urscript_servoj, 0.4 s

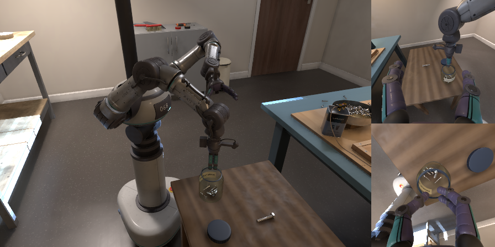R joints 140 -7 -2 80 8 -60 67, 396 -155 792, -1 0 -100, 37 -93 0, 12, tips 0 -11 96, 8 11 97, -8 12 96. L joints 140 42 60 126 50 18 -22, 352 2 934, 59 -74 -32, -81 -56 -18, 83, tips 0 50 96, 8 -49 97, -8 -49 97. Torso joints 107. Camera 605 -685 1293, -42 74 -53, 87 49 -2
servoj([2.4388, -0.1239, -0.0350, 1.4020, 0.1367, -1.0494, 1.1711]) # right
rq_move(218) # right
set_thumb([0.000, -0.011, 0.096]) # right
set_index([0.008, 0.011, 0.097]) # right
set_middle([-0.008, 0.012, 0.096]) # right
servoj([2.4424, 0.7248, 1.0401, 2.1936, 0.8685, 0.3196, -0.3903]) # left
rq_move(0) # left
set_thumb([0.000, 0.050, 0.096]) # left
set_index([0.008, -0.049, 0.097]) # left
set_middle([-0.008, -0.049, 0.097]) # left
set_torso([0.107])

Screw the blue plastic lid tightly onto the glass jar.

servoj([2.4314, -0.0851, -0.0160, 1.3687, 0.0912, -1.0664, 1.0555]) # right
rq_move(210) # right
set_thumb([0.000, -0.014, 0.096]) # right
set_index([0.008, 0.013, 0.097]) # right
set_middle([-0.008, 0.014, 0.096]) # right
servoj([2.3497, 0.7099, 1.0906, 2.1720, 0.7956, 0.3406, -0.3605]) # left
